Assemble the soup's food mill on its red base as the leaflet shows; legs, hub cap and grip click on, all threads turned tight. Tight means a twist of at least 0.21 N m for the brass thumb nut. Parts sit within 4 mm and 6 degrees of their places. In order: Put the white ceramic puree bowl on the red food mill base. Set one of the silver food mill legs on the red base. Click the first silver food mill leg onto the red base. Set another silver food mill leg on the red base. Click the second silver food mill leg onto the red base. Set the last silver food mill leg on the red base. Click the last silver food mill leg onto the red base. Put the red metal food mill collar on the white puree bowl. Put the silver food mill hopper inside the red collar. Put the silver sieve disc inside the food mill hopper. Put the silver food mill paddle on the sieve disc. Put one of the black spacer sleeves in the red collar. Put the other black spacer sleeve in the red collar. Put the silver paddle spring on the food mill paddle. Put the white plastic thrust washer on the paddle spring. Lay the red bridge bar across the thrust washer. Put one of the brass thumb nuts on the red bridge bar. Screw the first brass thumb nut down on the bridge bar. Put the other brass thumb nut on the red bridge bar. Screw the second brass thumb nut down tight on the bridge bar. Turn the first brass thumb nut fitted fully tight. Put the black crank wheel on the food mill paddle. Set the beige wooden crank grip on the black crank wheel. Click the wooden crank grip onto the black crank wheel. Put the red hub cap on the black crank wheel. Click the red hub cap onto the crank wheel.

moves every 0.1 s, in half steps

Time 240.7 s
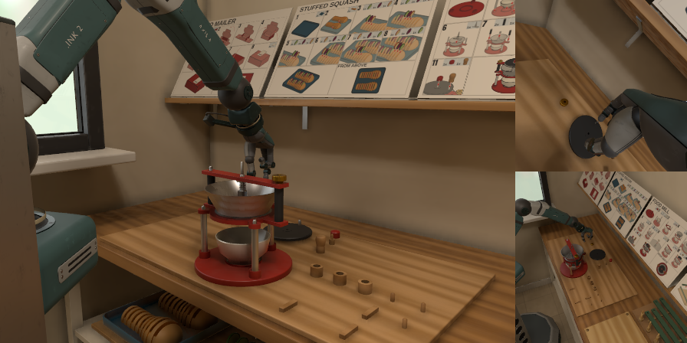C510 R501553517500600500558500582023t515520624i515574625m506543574e446453433

R481562603502488501500
R482566601503490499500
R483570593503490499500
R488574575503492499500
R491572553503494499500
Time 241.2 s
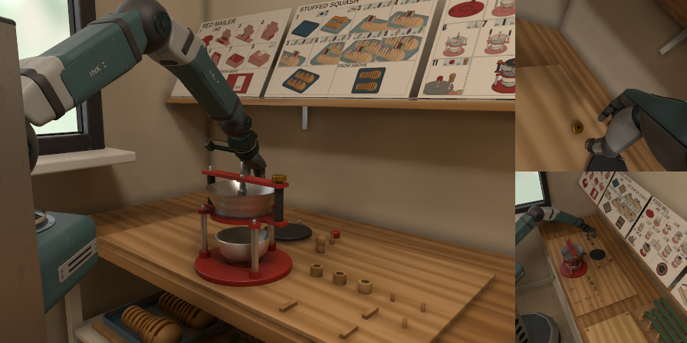C510 R497573545500600500548500588023t515520624i515574625m506543574e450474452

R495558528
R497540512
R498520504
hold
hold
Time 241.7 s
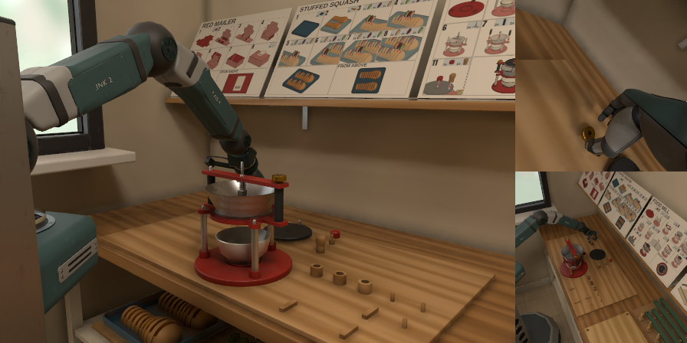C510 R496582549500600501547499588023t515520624i515574625m506543574e451481456

R500514500
R500528500497500501500
R501532498
R501526498500500500500
R500512500
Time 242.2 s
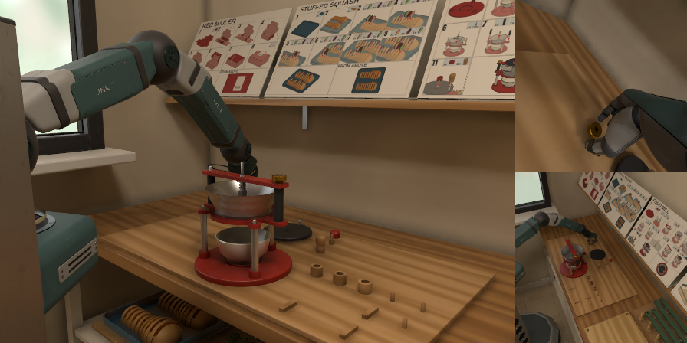C510 R496588548500600500547500588023t515520624i515574625m506543574e452485457

hold
R500500500
Rt500505500i500495500
hold
Rt500505500i500495500
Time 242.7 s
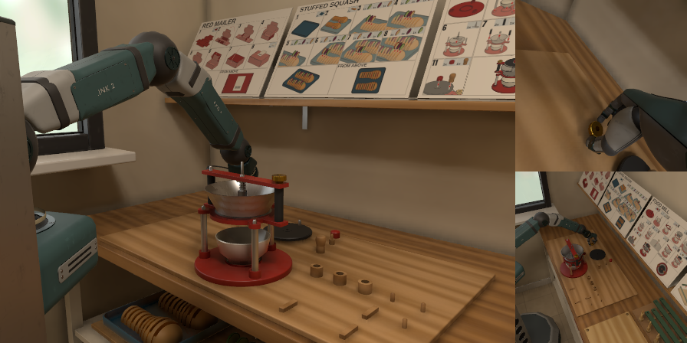C510 R496588549500600500547500588018t515523624i515570625m506543574e452485457

Rt500504500i500495500
Rt500504500i500495500
Rt500504500i500495500
Rt500501500i500498500
Rt500505499i501495499m500500499
Rt500508498i501492498m500500497
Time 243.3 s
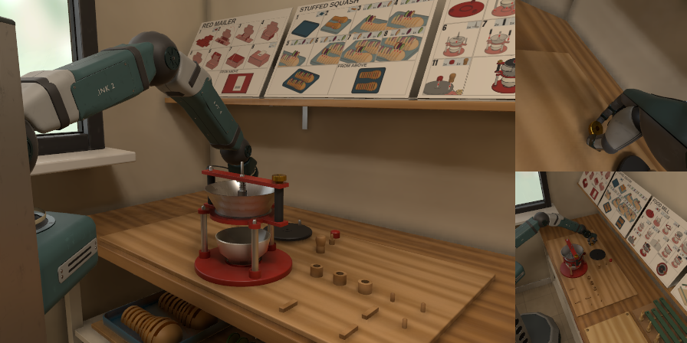C510 R496588549500600500547500588013t515526625i515566626m506543574e452485457

hold
Rt501509498i501491498m500500497
Rm500500497
Rm500500497
R500498500m500500497
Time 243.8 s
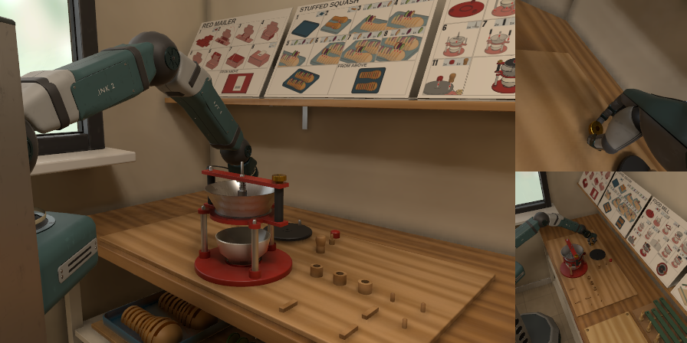C510 R496588549500600500547500588012t515527624i515565626m507543569e452485457

R500484500
R498464499m500500497
R495440491
R493422480m500500497
R485412459
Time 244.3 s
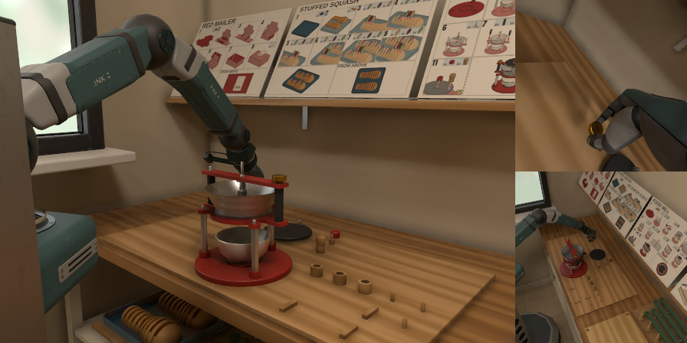C510 R495576547500600500547500588012t515527624i515565626m507544565e450476454

R476410438500502500500
R470418420m500501498
R466426410497502501500
R466432405497502501500
R466432405499504502500
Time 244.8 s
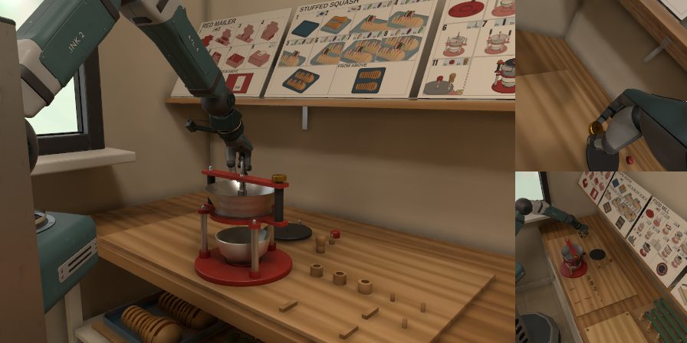C510 R487555525500600500549499587012t515527624i515565626m507544563e441452435

R466432405499504502500
R466434405
R465434407497502501500
R466438410497504501500
R472450421
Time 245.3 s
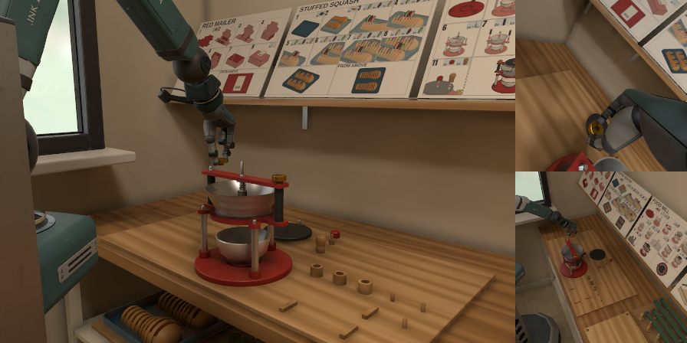C510 R478537500500600501551499586012t515527624i515565626m507545562e428436410

R479466437497504501500
R487492460
R491512479
R499512493
R501506498
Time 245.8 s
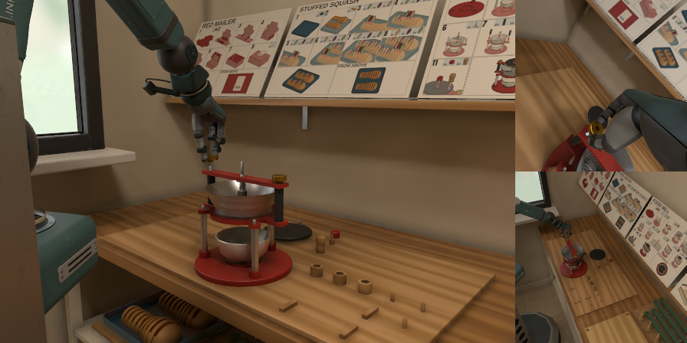C510 R474534490500600500553500585012t515527624i515565626m507545562e423434401

hold
hold
R500504500
R500510500
R500512500
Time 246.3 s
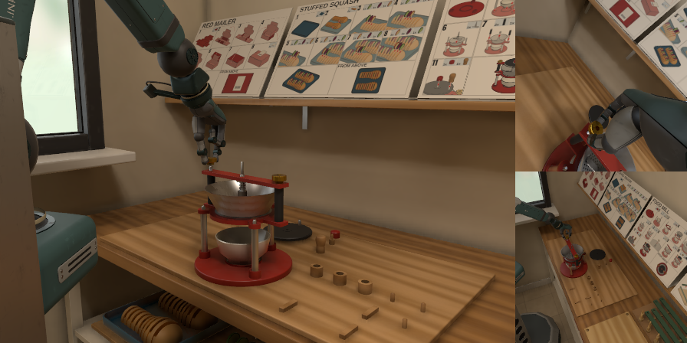C510 R474536490500600500553501585012t515527624i515565626m507545562e424434402

R502512501
R500510500
R501510498
R501506498503500499500
hold
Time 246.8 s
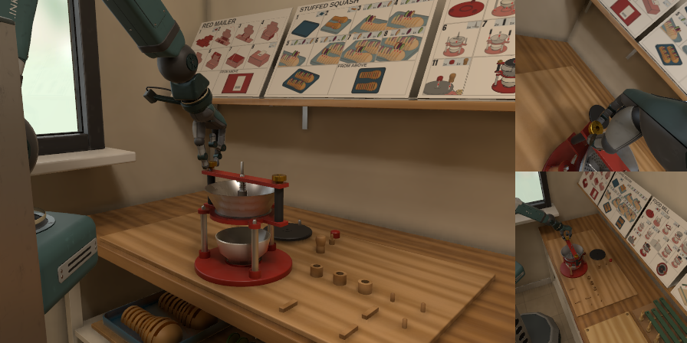C510 R474538490500600501553499585012t515527624i515565626m507545562e424434403

R500502500500500500500
hold
Rt501508498i501492498m500500501
Rt500499500i500501500m500500502
Rt500495500i500505500m500500503
Rt496496500i504504500
Rt489500500i510501500m500500502
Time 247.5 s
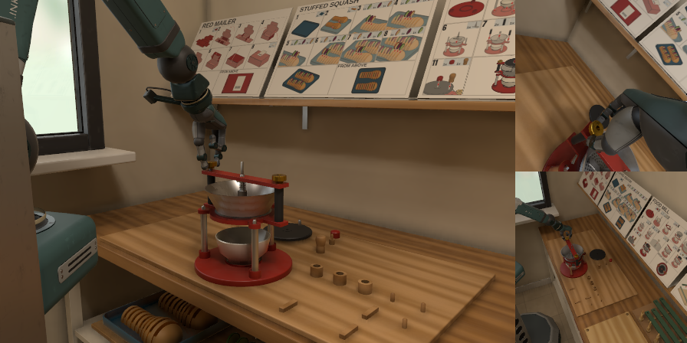C510 R474539490500600500553500585017t514524624i516568626m507544565e424434403

Rt485505500i514495500m500500502
Rt486508500i513493500
Rt494508500i507492500m500500502
Rt501509500i499491499
Rt507510499i494490498
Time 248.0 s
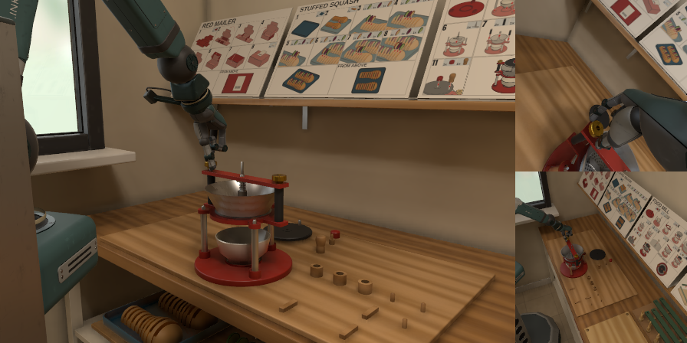C510 R474539490500600500553500585006t498531625i532561626m507544568e424434403

Rt509507500
hold
Rt508504500i495494498m500500501
Rt509504499i494494498
Rt510505498i493494497
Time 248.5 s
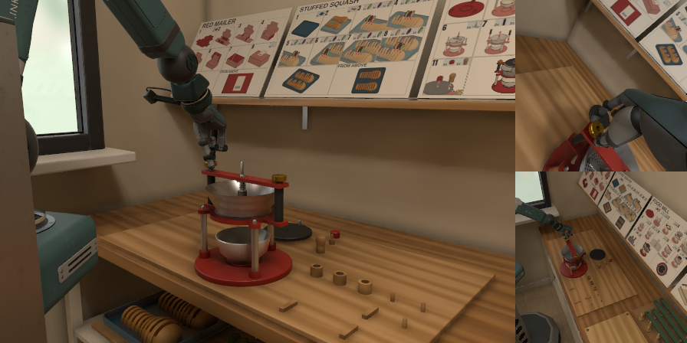C510 R474539490500600500553499585005t503532625i527561626m507544569e424434403

Rt511505498i493494497
Rt512507498i493493497
Rt511508498i494493498
Rt510509498
Rt505500500i497501500
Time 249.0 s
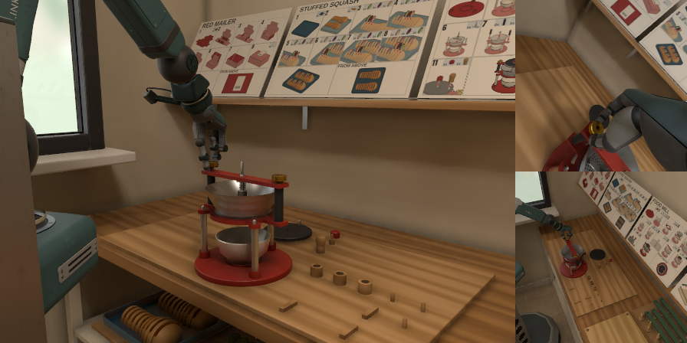C510 R474539490500600500553500585011t514528625i516565626m507544569e424434403

Rt503497500i498502500
Rt502495499i498505499
Rt499496499i500503499
Rt492499500i507502500
Rt486503500i514497500
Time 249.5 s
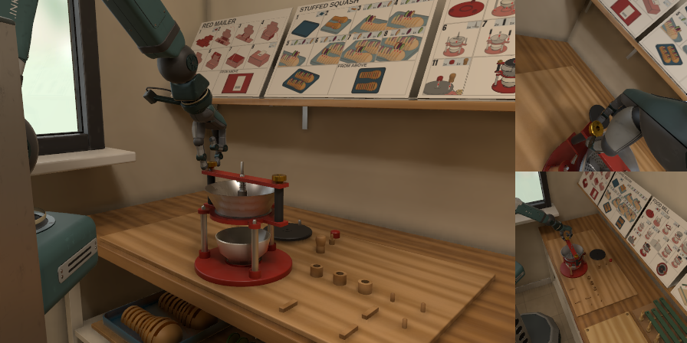C510 R474539490500600500553500585019t514523624i516569626m507544569e424434403

Rt484507500i516493500
Rt489509500i510492500
Rt497509500i502492499
Rt505510499i496490498
Rt508510499i494490498
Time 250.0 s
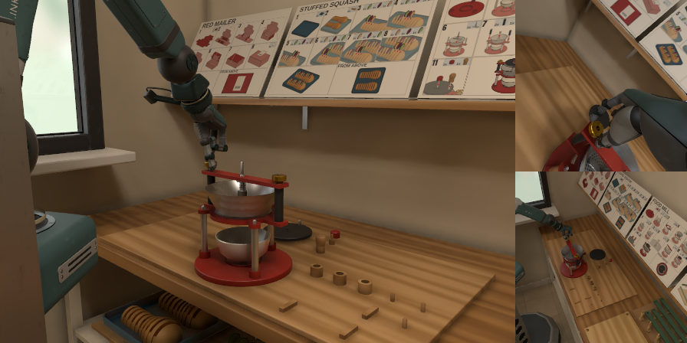C510 R474539490500600500553500585004t499533625i531560625m507544569e424434403

Rt508505500i495493499
Rt508504500i495494498
Rt509504499i495495497
Rt510504499i494495497
Rt511505498i493495497
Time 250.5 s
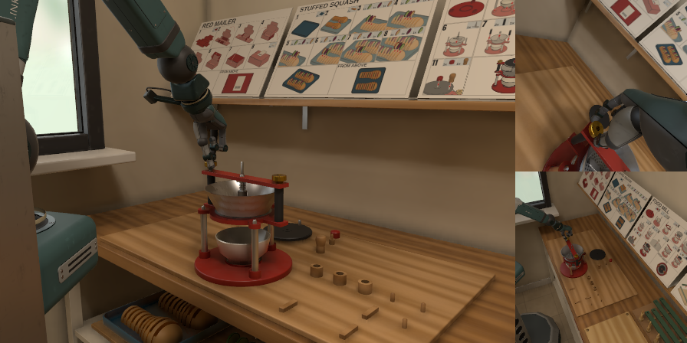C510 R474539490500600500553500585005t503532625i527560626m507544569e424434403

Rt512506498i493494498
Rt512507498i493493498
Rt511509498i495492498
hold
Rt504499500i498501500
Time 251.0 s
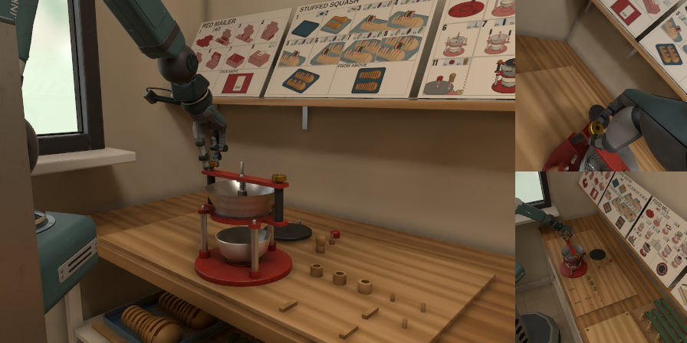C510 R474539490500600500553500585012t514528625i516565626m507544569e424434403

Rt503496500i499504500
Rt502496500i499504500
Rt496497499i504503499
Rt488501500i511499500
Rt483506500i515495500
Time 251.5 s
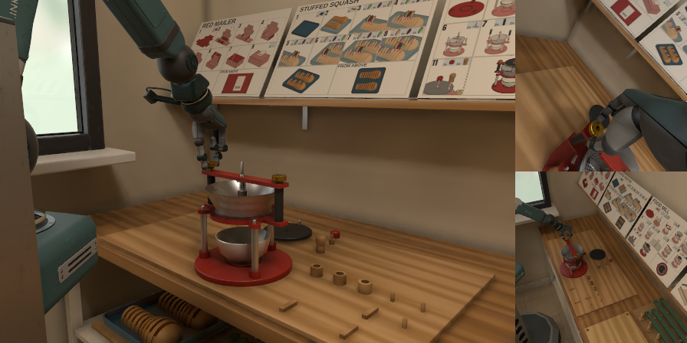C510 R474539490500600500553500585018t511523625i519569626m507544569e424434403

Rt486508500i514493500
Rt495509499i506492499
Rt503510499i498491498
Rt508510499i494489498
Rt508506500i495493499
